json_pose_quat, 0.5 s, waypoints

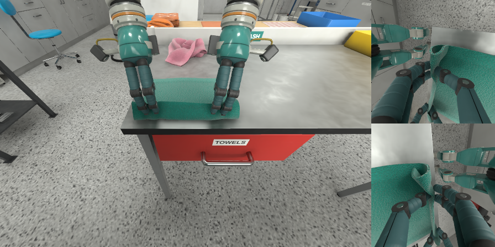R 414 -76 844, -42 12 -90, -90 4 43, 2, tips 0 -11 146, 12 8 148, -12 7 148. L 416 81 844, -42 -13 -90, 90 4 -43, 0, tips 0 10 146, 12 -7 148, -12 -7 149. Base. Head 0 48. Camera 187 0 1037, 67 0 -74, 0 -100 0
{"right": {"position": [0.414, -0.076, 0.844], "rotation": [0.115, 0.666, -0.711, -0.192], "gripper": 0.002, "thumb": [0.000, -0.011, 0.146], "index": [0.012, 0.008, 0.148], "middle": [-0.012, 0.007, 0.148]}, "left": {"position": [0.416, 0.081, 0.844], "rotation": [0.112, -0.664, -0.713, 0.196], "gripper": 0.000, "thumb": [0.000, 0.010, 0.146], "index": [0.012, -0.007, 0.148], "middle": [-0.012, -0.007, 0.149]}, "base": [0.000, 0.000, 0.000], "head": [0.000, 0.836]}

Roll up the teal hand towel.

{"right": {"position": [0.428, -0.076, 0.834], "rotation": [0.211, 0.617, -0.695, -0.303], "gripper": 0.000, "thumb": [0.000, -0.001, 0.142], "index": [0.012, -0.001, 0.144], "middle": [-0.012, -0.002, 0.144]}, "left": {"position": [0.432, 0.080, 0.834], "rotation": [0.209, -0.614, -0.697, 0.304], "thumb": [0.000, 0.001, 0.142], "index": [0.012, 0.001, 0.144], "middle": [-0.012, 0.003, 0.144]}, "head": [-0.001, 0.836]}
